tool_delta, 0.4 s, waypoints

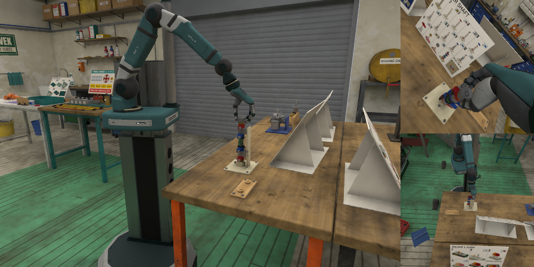R 177 242 1144, -15 98 10, 94 17 -28, 23, tips 7 27 124, 25 63 125, 6 67 125. Base. Camera 471, -1 26 97, 100 2 0

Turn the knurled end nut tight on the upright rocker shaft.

R498500500496521529485t518532488i497488496m500484494
